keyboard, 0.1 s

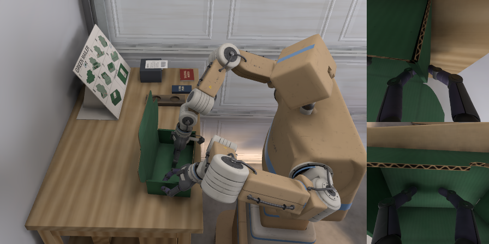R -27 986 878, -21 98 1, -9 -1 -100, 45, tips 0 -31 146, 0 30 146. L -59 948 711, -68 71 19, -9 17 -98, 10, tips 0 6 145, 0 -21 146. Base. Camera 1825, 1 67 74, 100 -1 0

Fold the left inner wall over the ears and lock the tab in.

R> z14 L> i1 x10
